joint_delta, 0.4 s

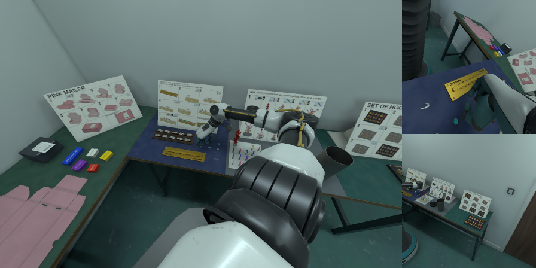R joints -14 74 100 106 -61 -64, 345 -434 59, -4 1 -100, 47 88 -1, 4, tips 17 33 106, 18 61 108, 7 43 74, -10 40 66, -21 39 59. Torso joints 412. Base. Head -48 47. Camera 46 -66 664, 45 -51 -74, -75 -66 0

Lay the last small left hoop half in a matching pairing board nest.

R518475480510377324501t500500500i500500500m500500500r500500500l500500500 B500500500
